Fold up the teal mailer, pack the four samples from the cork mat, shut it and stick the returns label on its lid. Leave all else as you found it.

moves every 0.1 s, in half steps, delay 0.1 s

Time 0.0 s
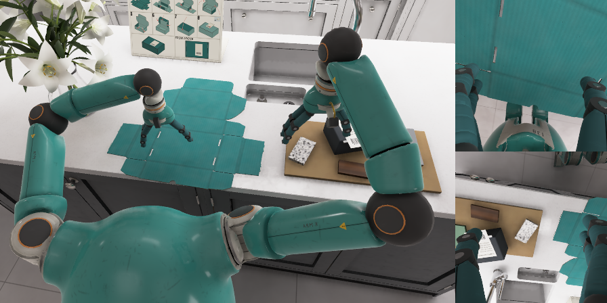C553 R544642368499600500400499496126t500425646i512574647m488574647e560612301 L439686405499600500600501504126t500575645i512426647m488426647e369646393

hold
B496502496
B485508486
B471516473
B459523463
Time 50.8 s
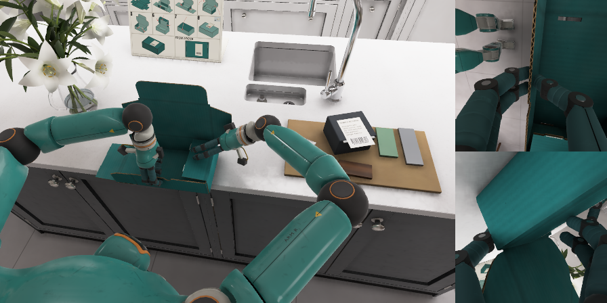C553 R473688396425561524444458429086t500448646i512554646m488548647e548631316 L435690371498599487516514598000t500509645i512495646m488495646e364639364

R509504489479528481500t500502500i500497500m500498500 Li500517491m500517491
R504502487478526483500t500504500i500495500 Lt500483491
R500504488478520489500t500502500m500500499
R499504490479516495500t500501500i500498501
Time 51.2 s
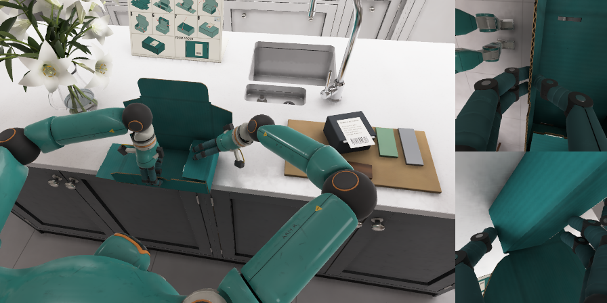C553 R475689393437573527427457447085t500448646i512553646m488547647e546620317 L435690371498599487516513598000t500509645i512495646m488495646e364639364

R499504490481514496500t500507500i500494501m500496500
R497502492482514498500t500509500i500494501m500494500
R495502493482512500500i500493500m500493500
R497504492482512500500t500508499i500493500m500493499
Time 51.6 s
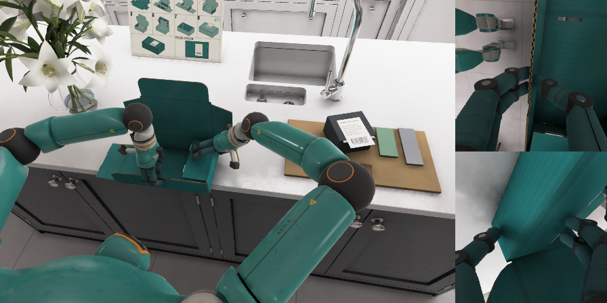C553 R475689391441578522421451463075t500454646i512549647m488544647e544616318 L435690371498599487516513598000t500509645i512495646m488495646e364639364

R497504492482514498500t500501500i500497500m500498500e487482508
R497504490484514500500e489480506
R494506487484516502500
R494508483486522502500m500501500
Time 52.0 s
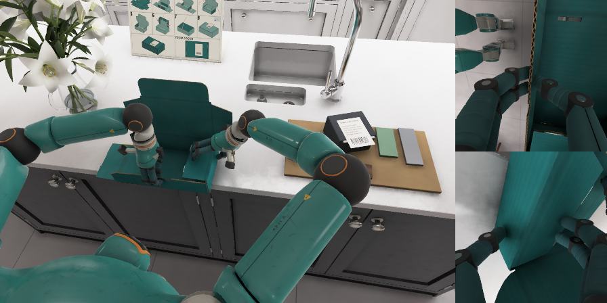C553 R474690388443580518418447478069t500457646i512546646m488541646e542613319 L435690371498599487516513598000t500509645i512495646m488495646e364639365

R493510479488526504500
R493510475488528504500t500505499i500494500m500495500
R493512477488526502500
R494508487491518495500t500505499i500494500
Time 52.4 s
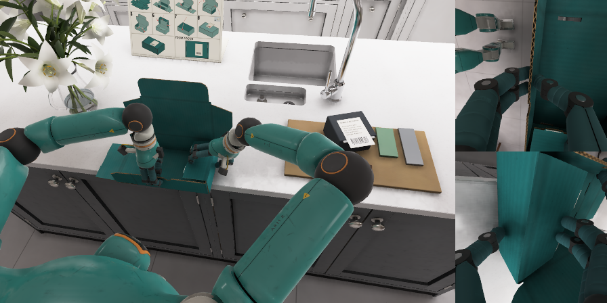C553 R472692383445581521417444500067t500458645i512545646m488540646e541608317 L435690371498599487516513598000t500509645i512495646m488495646e364639364

R497506494494508489500t500506500i500494500m500495500
R498506498496502484500i500495500m500495500
R500506498498502482500t500506500i500495500m500495500
R500504498498502482500t500505500i500495500m500495500
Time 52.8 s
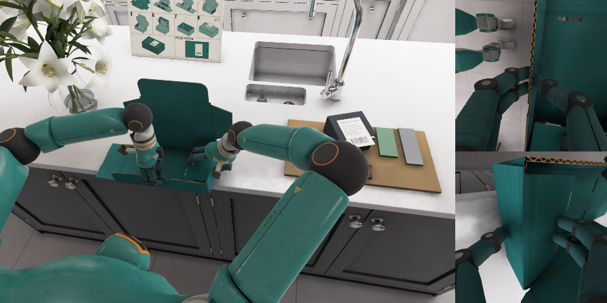C553 R472693382454586521413451507059t500462645i512541647m488536647e535601319 L435690371498599487516513598000t500509645i512495646m488495646e364639364

R498504498495502480500t500505499i500494499m500494499
R498504498495504476500t500505499m500494499
R498504498496504472500t500505499i500494499m500494499
R498504498494504471500
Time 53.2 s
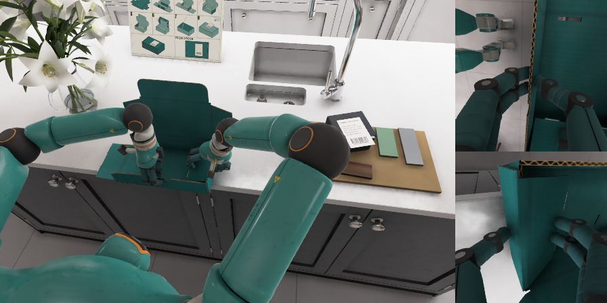C553 R473694382468593520407466511052t500466645i512537646m488533646e524593323 L435690371498599487516513598000t500509645i512495646m488495646e364639364

R498506500494504471500t500504500i500496501m500495500
R500504500497502480500t500504500i500496501m500495500
R500502502499502492500t500504500
R502502502t500504500i500496500m500496500
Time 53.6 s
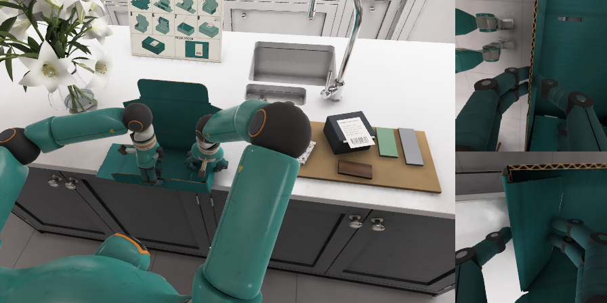C553 R473695381485597518403482514045t500469645i512533646m488529646e513588325 L435690371498599487516513598000t500509645i512495646m488495646e364639364

Rt500505500m500495500
Ri500496499
Ri500496499m500495499
Rt500505499i500495499m500494499
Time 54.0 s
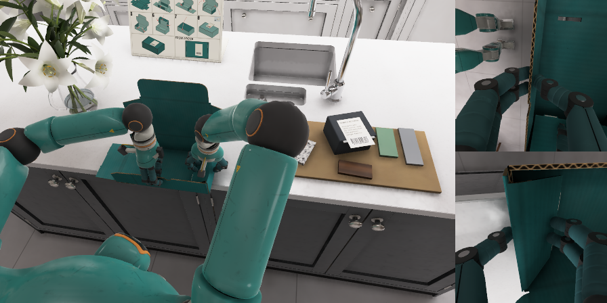C553 R473695381485597518403483514042t500470645i512532646m488528647e513588325 L435690371498599487516513598000t500509645i512495646m488495646e364639364

Ri500496500
R500502502495500493500
R498504502486502486500t500506499i500496500m500494499
R496504501481504480500t500506499
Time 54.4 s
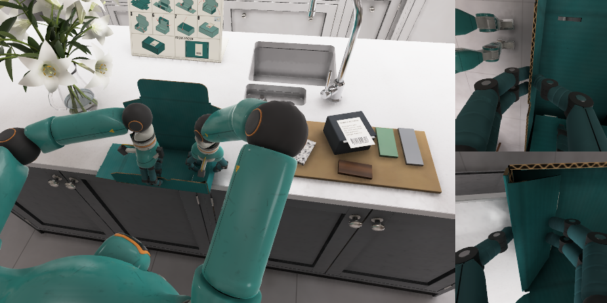C553 R473695381489598515402487515039t500471645i512529646m488526646e510588327 L435690371498599487516513598000t500509645i512495646m488495646e364639364

R498504500483504480500t500507499i500496500m500494499
R498504500488502487500t500508498i500495499e480512515
R500502500495500495500t500509498i500495499m500494499
Rt500511498i500494499m500494499
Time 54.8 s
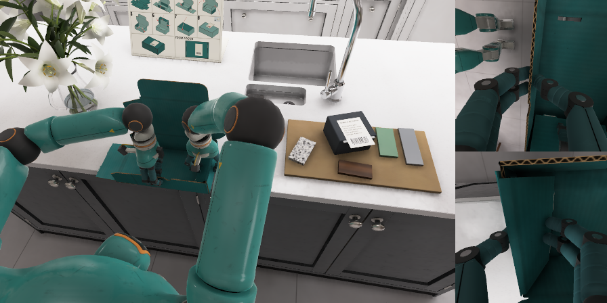C553 R473696381500600505402499518034t500473645i512525646m488523646e505590330 L435690371498599487516513598000t500509645i512495646m488495646e364639364

Rt500511498i500495499m500493499
Rt500511497i500494499m500492498
Rt500512497i500494499m500491498
Rt500513496i500494499m500491498
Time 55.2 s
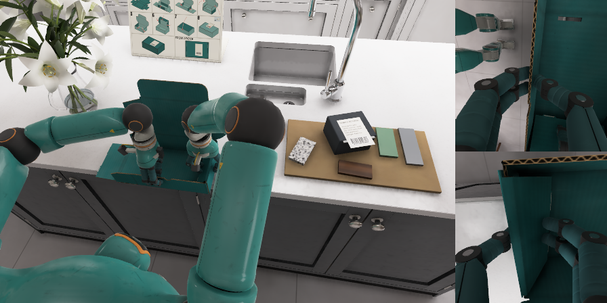C553 R474696381501600505402500517028t500475645i512521645m488520646e505590330 L435690371498599487516513598000t500509645i512495646m488495646e364639364

Rt500511497i500497500m500494499
R494500501t500508498i500501500m500498500
Rt500505499i500503501m500500501
Rt500503499i500504501m500501500 Lt500491496i500508496m500509496
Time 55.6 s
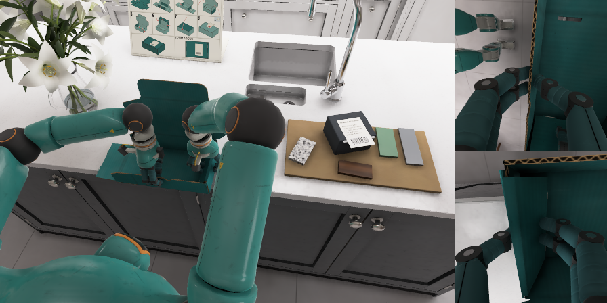C553 R474696381501600505402500517025t500476645i512519645m488518646e505590330 L435690371498599487516513598000t500509645i512495646m488495646e364639364

Rt500503499m500501500 Lt500499500i500501500m500501500
Rt500503499m500501500 Lt500501500i500499500m500499500
Rt500503499i500502500m500501500 Lt500503500i500497500m500497500
Lt500504500i500497500m500497500
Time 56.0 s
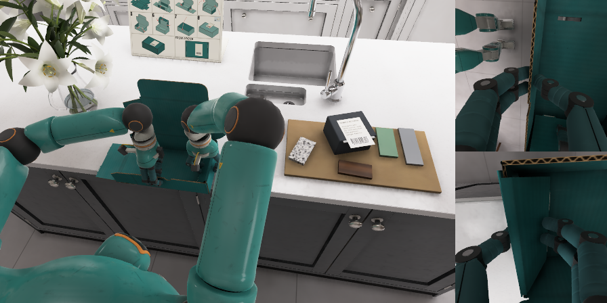C553 R474696381501600505402500517030t500474646i512522646m488519646e505590330 L435690371498599487516513598000t500511645i512494646m488493647e364640364

Rt500503499 Lt500509500i500490500m500490500
Ri500501500 Lt500508500i500490500m500490500
Rt500502500 Lt500504500
Lt500501500
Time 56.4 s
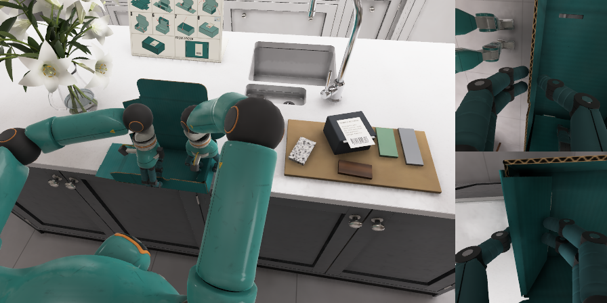C553 R473696381501600505402500517031t500474645i512524646m488521646e505590330 L435690371498599487516513598017t500519645i512485646m488485647e364640364

hold
hold
hold
L496482501t500501500i500498500m500499500
L492452501502502498500
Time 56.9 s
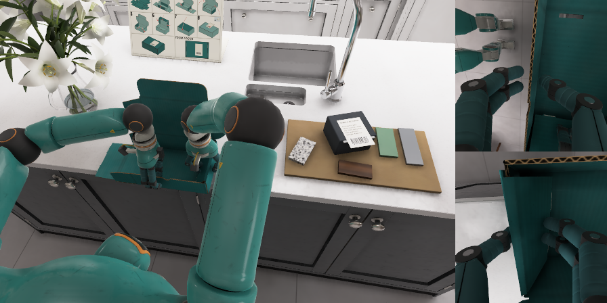C553 R473696381501600505402500517031t500474646i512524646m488521646e505590330 L435690371498599487516514598020t500519645i512483646m488482647e364639364

Ri500501500 L476440501505508493500t500498500i500501500m500502500
Rm500500501 L448454501511514488500t500490497i500508498m500508498
L428470502514520484500t500498499i500502499m500502499
L422478504514522482500t500489496i500509497m500509497
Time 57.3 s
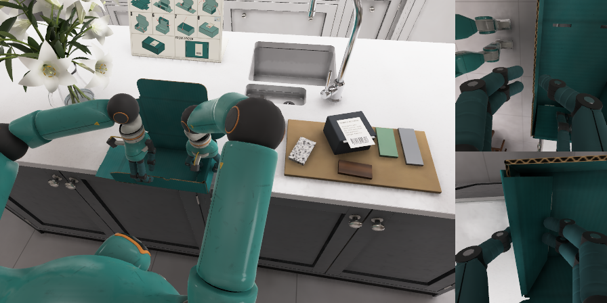C553 R473696381500600505402500517031t500474646i512525646m488522646e505590330 L427679371503600493524506597013t500515644i512485646m488485646e350634362

R500502500500500498500m500499500 L428486506515526480500t500501502i500500501m500501501
R498504500499500492500 L443496510519530477500t500500502i500501502m500502501
R498504500496500488500t500505499i500498500m500496499 L451504513523532475500t500501503i500500502m500501502
R498504500496502488500t500507498i500496500m500495499 L452508515523532473500t500497501i500503501m500503501
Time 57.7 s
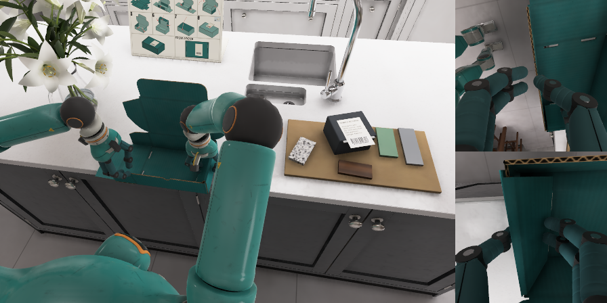C553 R473696381504600505402503517032t500474646i512525646m488522647e502590331 L413677373519598504544488589009t500514645i512487646m488488646e328636354

R498506500498502488500t500508497i500495499m500494498 L452508515523534473500t500496500i500505500m500504500
R496506501498500488500m500495499 L453506514523534473500t500495500i500505500m500505500
R496504501496500488500t500506498 L453506514523534473500t500495500i500505500m500505500e417502424
R496504501496502488500t500504500i500499500m500497500 L453508514523534473500t500495500i500505500m500504500e425496423
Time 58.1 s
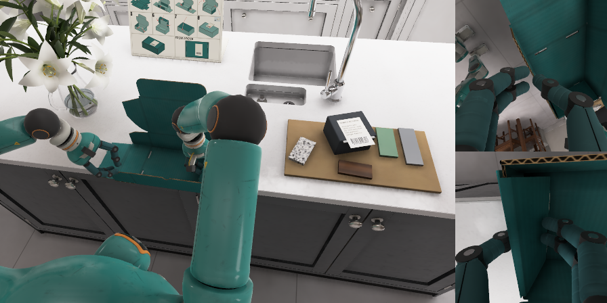C553 R473697381513599503402512518025t500478644i512521646m488519646e496590332 L403679375541590513560463571000t500509645i512491647m488492647e309638339

R498504500499502490500t500503500m500498500 L458510518523534473500t500492496i500506497m500506497
R498506498499500490500t500501500i500501500m500499500 L466514521523534473500t500481489i500516492m500516492
R498504500498500488500 L475514524525534472500t500471480i500524486m500524486
R498504500498500488500t500501500m500501500 L479518525525534472500t500477485i500519490m500520489
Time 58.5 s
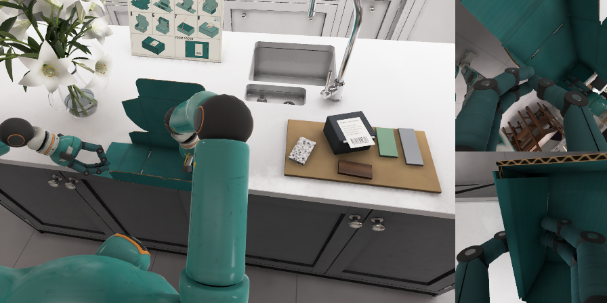C553 R473697381521598502404520518025t500478645i512521646m488518646e490591333 L396680379562577514565440546000t500503643i512497645m488497645e299640326

R498506500496502488500t500501500i500502500 L481518527525532472500t500484491i500513494m500513493
R498506500496502488500t500501500i500502501 L483518526525532472500t500493496i500506497m500506497
R498506500498500488500t500501500 L483520524525534472500t500499499i500501500m500501500
R498504500498500488500 L483520524525534472500t500505501i500497501m500497501
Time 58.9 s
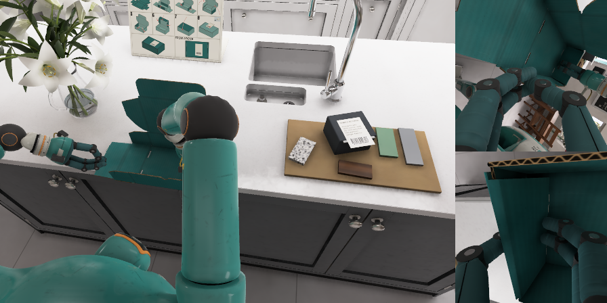C553 R472698381529596500406529518028t500477645i512523646m488520646e484592335 L392684385579561509559421518000t500501643i512498645m488499645e298652322

R498504500499500492500t500509497i500494499m500494499 L489514520519526479500i500497501m500498501
R500504500499500496500t500521491i500485495m500485495 L495506509509512491500m500498501
Rt500533484i500476491m500476491 L500502502
R502502500t500535482i500476490m500473489
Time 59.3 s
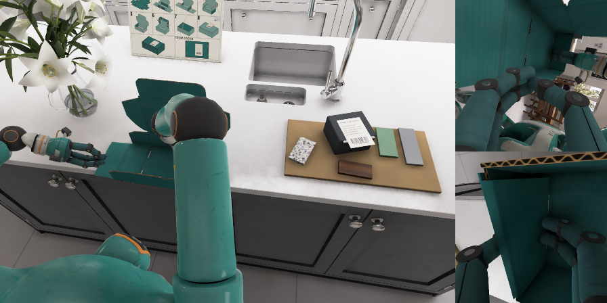C553 R472698381534594499407533518025t500478645i512521646m488519646e482593335 L390686388587550502550413501000t500503643i512496645m488497646e301660323

Rt500526487i500481493m500477491 L500500500500500500500t500502501
Rt500513495i500489497m500485495 Li500498501
R502500500
Lm500498501
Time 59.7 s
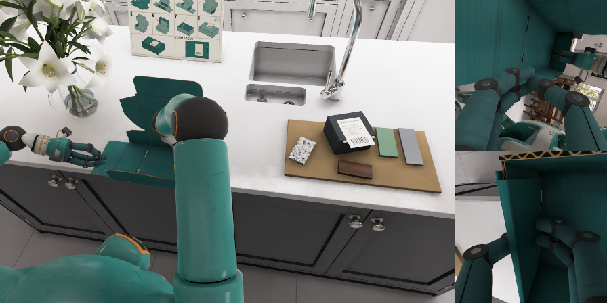C553 R472698381534594499407533518006t500489642i512513644m488511644e482593335 L390686388587550502550413501000t500504643i512496645m488497646e301660323

R504500499501500504500t500516493i500488496m500484494
R506500499502500514500
R508500499503500520500t500518491i500486494m500482492 Lt500502500
R508500499503500522500t500516492i500487495m500483493 Lm500498500
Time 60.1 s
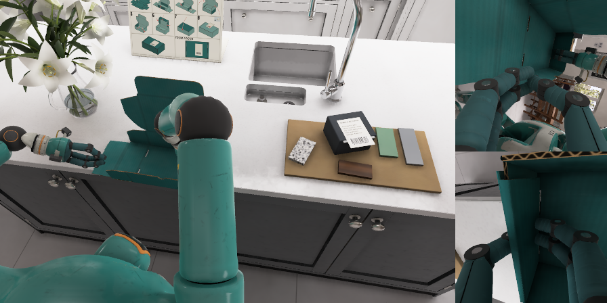C553 R473698381527596500405527518005t500489643i512512645m488511645e488592334 L390686388587550502550413501000t500504643i512495646m488497646e301660323

R508500499503498522500t500517492i500486494m500482492
R506498499505498522500
R506498499505498522500
R508498501503500522500 Lt500495498i500504498m500504498
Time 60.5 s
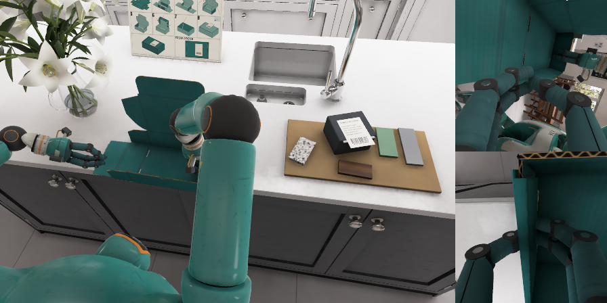C553 R474698381511599504402510518004t500490642i512512645m488511646e500590332 L390686388587550502550413501000t500505643i512495646m488495646e301660323

R506500501502500518500t500515493i500484493m500480490 Lt500483491i500514493m500514493
R502500500 Lt500473481i500523486m500523486
Lt500479486i500518490m500518490
Lt500487492i500512494m500512494
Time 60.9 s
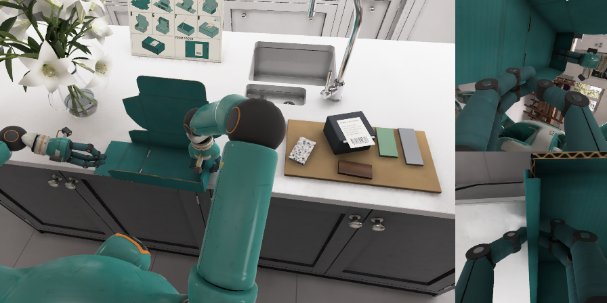C553 R475698381501600505402500517004t500491642i512512645m488511646e505591331 L391686388587550502550413501000t500499640i512499644m488499644e301660323

Lt500495497i500506498m500506498
Lt500501500i500501500m500501500
Rt500514494 Lt500506503i500496502m500496502
Lt500507503i500496502m500496502
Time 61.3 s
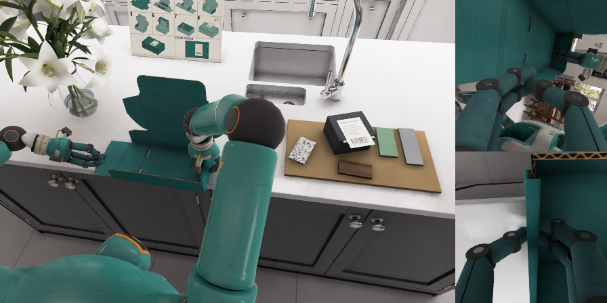C553 R475698381501600505402500518004t500491642i512512645m488511646e505591331 L390686388587550502550413501000t500502641i512497645m488497645e301660323

R500498498 Lt500506502m500496502
Li500497501
R500500500
Lt500496498i500503498m500504498
R498502500500500498500 Lt500482490i500514492m500515492
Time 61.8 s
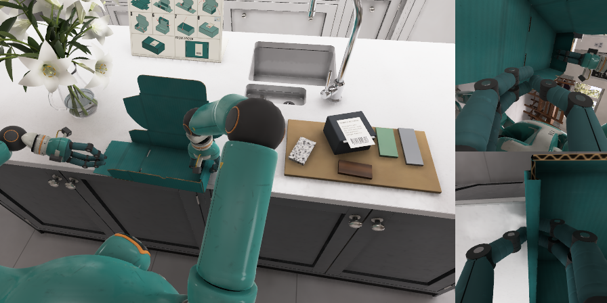C553 R475698381501600505402500518004t500491643i512512645m488511646e505591331 L390686388587550502550413501000t500507643i512494647m488494647e301660323

R496506501498500484500 Lt500472482i500523486m500524486
R492514501494502469500 Lt500475484i500521488m500521487
R490520499493502461500t500515493i500483492m500478489 Lt500485491i500514493m500514492
R490524499493502463500t500520490i500482491m500477488 Lt500492495i500508496m500508496
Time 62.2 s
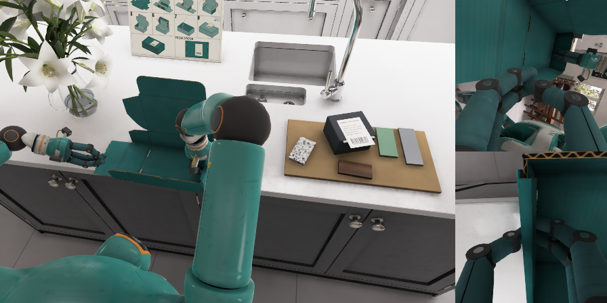C553 R474699381517599503403516518004t500489644i512510644m488509645e491591334 L390686387587550502550413501000t500498639i512499644m488500644e301660323

R496522499495502474500t500526485i500483491m500478488 Lt500498499i500503499m500503499
Rt500523488i500488495m500484492 Lt500503501i500499501m500499501
R504510497498500502500t500509496i500497499m500496498 Lt500508503i500495502m500495502
R506504497499500508500t500501499i500502501m500502501 Li500496502
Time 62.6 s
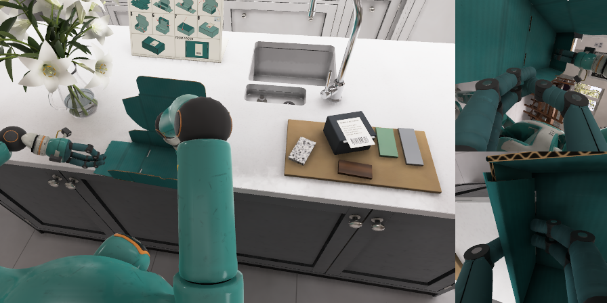C553 R473699381531595500407530519003t500485645i512506642m488505643e485593335 L390686387587550502550413501000t500501640i512497645m488498645e301660323

R506500497499500510500t500499499i500504501m500504501
R504494497501498508500t500498500i500505501m500504501 Li500497501m500497501
R504490497t500497500i500505501m500505501 Li500499500
R502488500501500504500t500490500i500513502m500514502 Lt500489494i500510495m500509495
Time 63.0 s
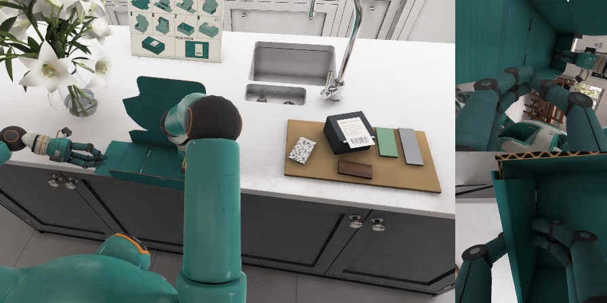C553 R474699381525597501405524518010t500483645i512511643m488510644e489591334 L390686388587550502550413501000t500507643i512494647m488494647e301660323

R502480500502500516500i500512502m500514502 Lt500477486i500520489m500519489
R504470499506498527500t500493501i500510503m500511502 Lt500472480i500524485m500524485
R508460499506498531500 Lt500480487i500517490m500517490
R510454499504498528500e587490468 Lt500489493i500511494m500511495
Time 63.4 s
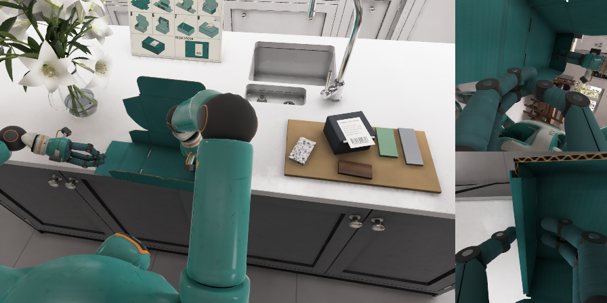C553 R474693381511599504402510518032t500474645i512523646m488523646e501587329 L390686388587550502550413501000t500498639i512500643m488500643e301660323

R514442498502500518500i500501500m500501500e570490468 Lt500495497i500505498m500505498
R520440497501500506500i500501500m500501500e548486469 Lt500501501i500500501m500501501
R526468495 Lt500506503i500496503m500496503
R531502494e529508492 Lt500508503i500495503m500495503
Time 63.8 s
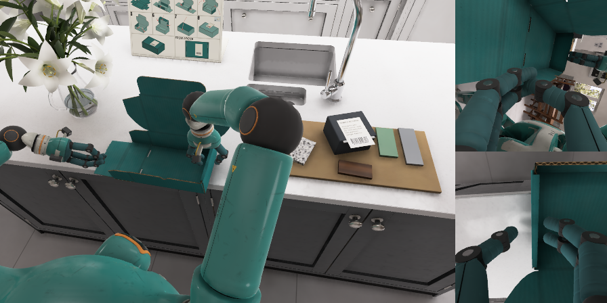C553 R477681381500600506401499517033t500474646i512524646m488524646e513585323 L390686388587550502550413501000t500500640i512498645m488498645e301660323

R524522497e526518500
R508526501e513520508 L500500500
R500526500 Lt500503501i500498500
R498530500m500502501 Lt500489495i500509495m500509495
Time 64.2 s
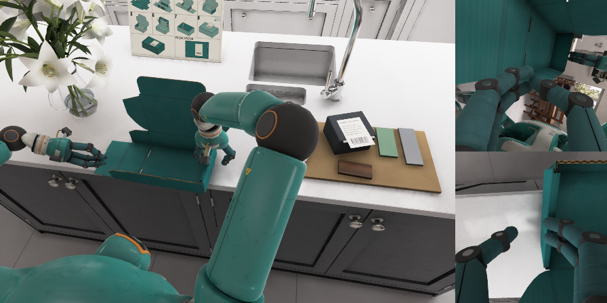C553 R481684380500600505401499517031t500474646i512522645m488523646e517588324 L390685387587550502550413501000t500507642i512494647m488494647e301660323

R502530500i500504502 Lt500476487i500519489m500519489
Ri500507504m500506503 Lt500471481i500524485m500524484
Ri500509504m500508503 Lt500480487i500517490m500518490
Ri500510505m500509504 Lt500489493i500511494m500511494
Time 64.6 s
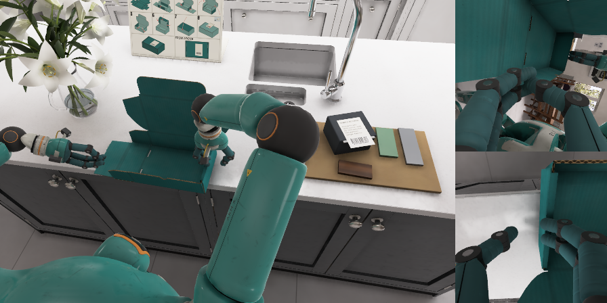C553 R480685380499600506401498517029t500474646i512519644m488520644e517589324 L390686387587550502550413501000t500498639i512500644m488500644e301660323

Ri500511505m500510504 Lt500496497i500505498m500506498
Ri500512506m500511504 Lt500501500i500501500m500501500
R502524500i500513506m500511504 Lt500507502i500496502m500496502
R502512500i500514506m500512504 Lt500508503i500495502m500495502
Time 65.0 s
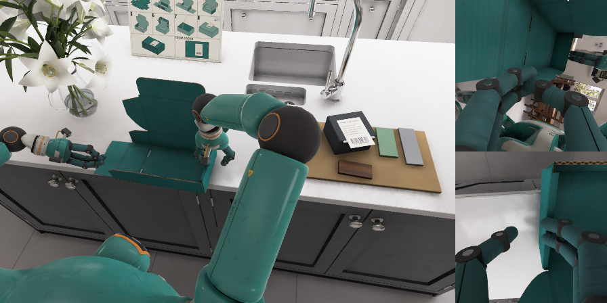C553 R480685380498600506401497517030t500474646i512521645m488521645e517589324 L390686387587550502550413501000t500500640i512498645m488498645e301660323

R502496500i500514505m500512504 Li500495502m500496502
R498482498i500514504m500512503
R492472499501502496500
R472482502512504500500i500502499m500496498 Lt500496498i500504498m500504498
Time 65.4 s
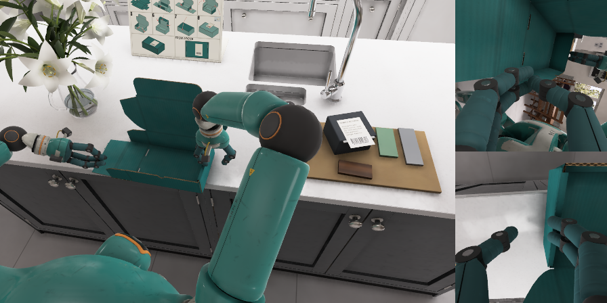C553 R481682380500600505402499517042t500474646i512533650m488532649e517587323 L390686388587550502550413501000t500506642i512494647m488494647e300660323

R454506502521504505500i500493498m500493498 Lt500482491i500515492m500515492
R466530503517504504500i500491497m500492498 Lt500472482i500524486m500524486
R486546502 Lt500476484i500520488m500521487
R496554503i500496498 Lt500485491i500514493m500514492
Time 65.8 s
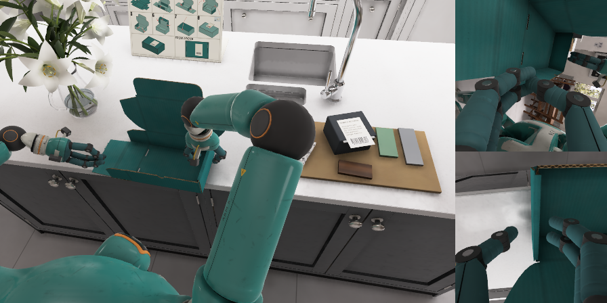C553 R474684380498599516402495520036t500474646i512528648m488527647e513585323 L390685387587550502550413501000t500499639i512499644m488500644e301660323

R500550502t500505499i500494499m500494499 Lt500492495i500508496m500508496
R500530500502496502500t500506500i500494500m500494500 Lt500498499i500503499m500503499
R500510500502490500500i500495500m500494500 Lt500503501i500498501m500499501
Rt500505500i500495500m500494500 Lt500508503i500495502m500495502
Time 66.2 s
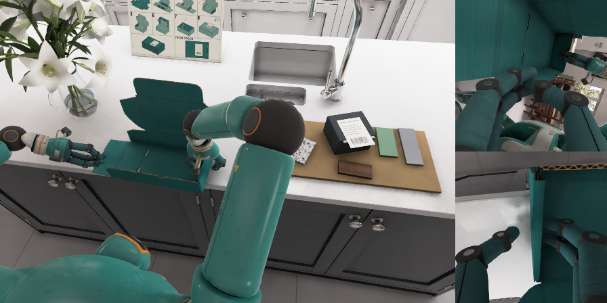C553 R474693381497599517402494518026t500478645i512522647m488521647e512588326 L390686388587550502550413501000t500500640i512498645m488499645e301660323

Rt500505500i500495500m500494500 Li500496502m500496502
Rt500505500i500495500m500494500 Li500496502
Rt500505500i500495500m500494500
Rt500505500i500495500m500494500 Lt500502501i500499500
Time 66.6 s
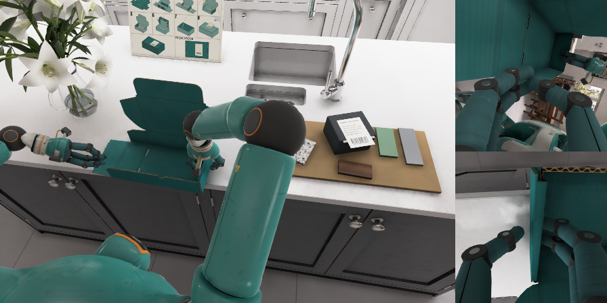C553 R474693381497599517401495516015t500484646i512517647m488515647e512588326 L390686388587550502550413501000t500506642i512494647m488495647e301660323

Rt500505500i500495500m500499499 Lt500488494i500511495m500510495
Rt500505500i500495500 Lt500476485i500521488m500520488
Rt500505500i500494500 Lt500472481i500524485m500524485
Rt500509496i500493497m500491497 Lt500480486i500518489m500518489 B500497500
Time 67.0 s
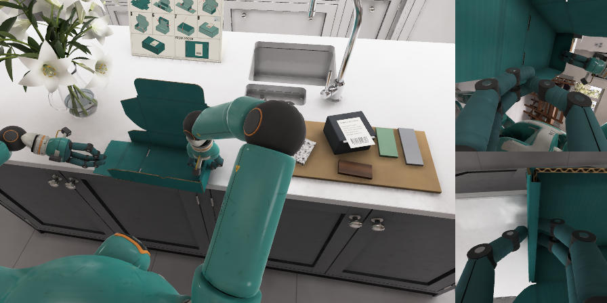C553 R474692381498599517401495516008t500488646i512513647m488513646e512588326 L390686387587550502550413501000t500500639i512499644m488499644e301660323

Rt500519489i500484492m500482493 Lt500488493i500511494m500511494 B500492500
Rt500528481i500475486m500475488 Lt500494496i500506497m500506497 B500485500
Rt500528482 Lt500500499i500501500m500501500 B500479500
Ri500477488m500477489 Lt500506502i500497502m500497502 B500473499
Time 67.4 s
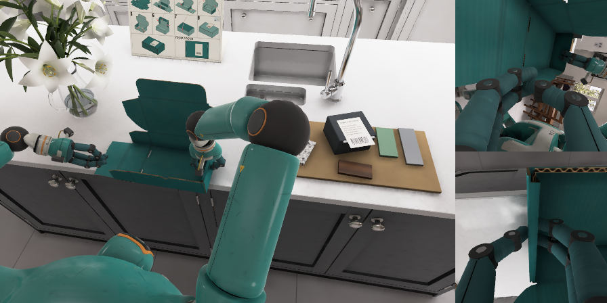C553 R478693380498599516401495516003t500491645i512511646m488510646e518588325 L394686387587550502550413501000t500499639i512499644m488499644e306660322

Lt500508503i500495503m500495503 B500469499
B500467500
B500467500
B500467499
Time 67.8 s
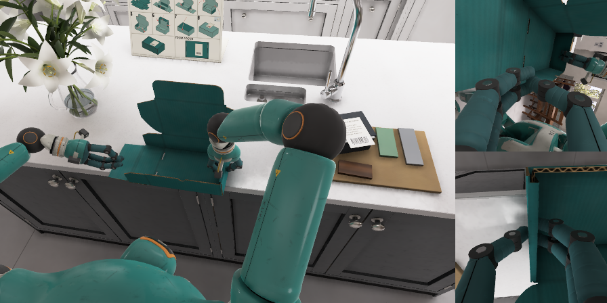C553 R492693378497599517401495516003t500491645i512511646m488511646e532588323 L408686385587550502550413501000t500505641i512495647m488495647e320660320

Lt500492496i500507496m500507496 B499469499
Lt500479488i500517490m500518490 B499472500
Lt500471482i500524485m500525485 B500477500
Lt500479487i500518489m500519489 B500482500
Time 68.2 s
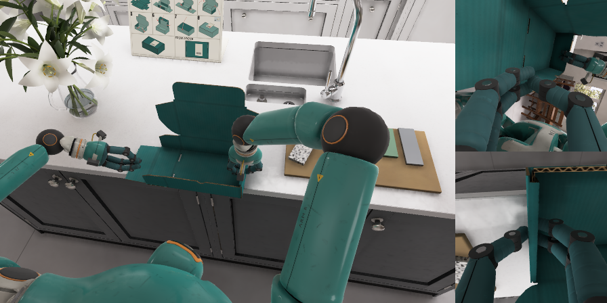C553 R505693375497599517401495516003t500491645i512511646m488510646e544588320 L422686382587550502550413501000t500500639i512498644m488499645e333660318

Lt500488493i500512494m500512494 B500488500
Lt500494497i500506498m500507497
R498500498 Lt500500499i500502500m500502500
Lt500505502i500497501m500497501
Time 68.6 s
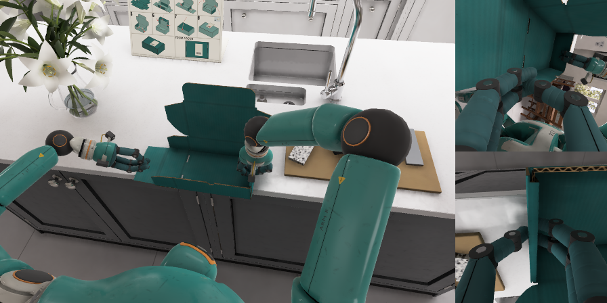C553 R509693374497599517401495516003t500491645i512511646m488510646e547588320 L426686382587550502550413501000t500499639i512498645m488499645e336660317

Lt500508503i500495502m500495502
hold
hold
hold
